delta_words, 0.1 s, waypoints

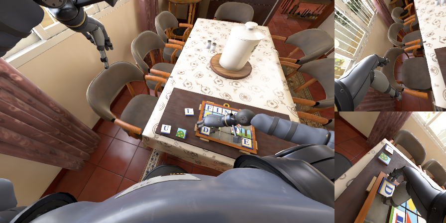R 223 611 260, -6 100 2, -94 -6 32, 55, tips 15 10 124, 24 80 126, 6 80 125, -10 43 56, -22 41 51. L -216 232 388, 0 100 0, 18 0 -98, 96, tips 15 12 123, 21 -106 124, 4 -106 125, -13 -107 122, -28 -104 102. Base. Camera 652, 0 84 54, 100 0 0

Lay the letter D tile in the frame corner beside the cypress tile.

R up 1 tipaway 0 open 5t500497500i500503500m500504500r500500500l500500500 L right 0 B500500500
